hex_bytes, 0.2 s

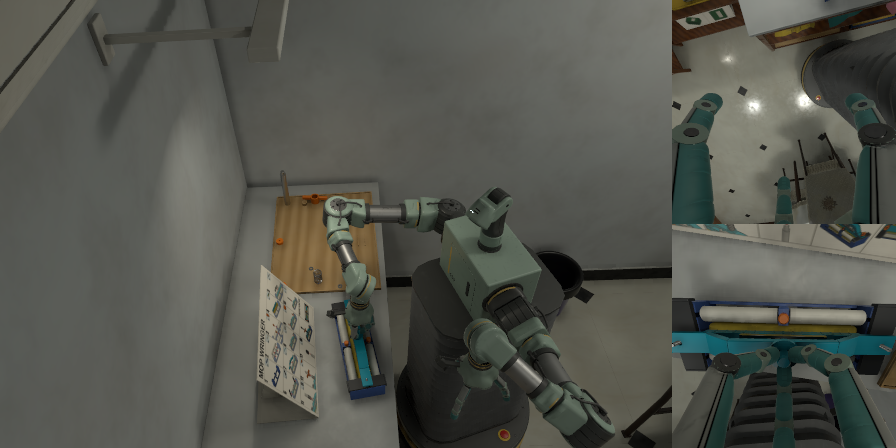R -16 1505 1003, -7 100 -1, 32 3 95, 11, tips 0 -14 145, 12 7 145, -11 7 144. L 273 1295 673, 0 100 0, -30 0 95, 142, tips 0 82 147, 71 -41 147, -71 -41 147. Base. Camera 1624, -4 71 71, 100 6 0

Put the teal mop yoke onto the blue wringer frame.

7EF7F281E7DD8217FCFFF800800800800800800800800800800800800800800800000800800800800800800800800800800800800
